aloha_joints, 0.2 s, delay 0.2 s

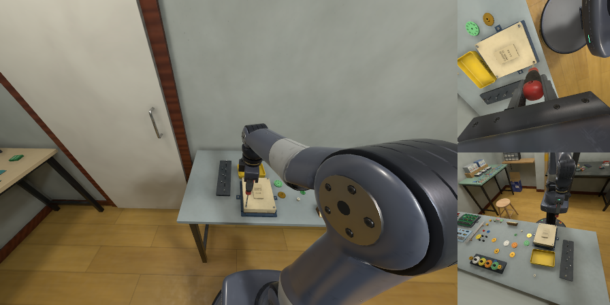R joints -13 12 96 0 71 109, 410 80 1027, 1 0 -100, -100 10 -1, 31. Torso joints 469. Base. Camera 26 155 1504, 77 1 -64, 2 -100 0
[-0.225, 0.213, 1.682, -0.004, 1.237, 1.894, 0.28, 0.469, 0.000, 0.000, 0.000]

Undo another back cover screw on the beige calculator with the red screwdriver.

[-0.229, 0.222, 1.697, -0.008, 1.213, 1.342, 0.20, 0.469, 0.000, 0.000, 0.000]
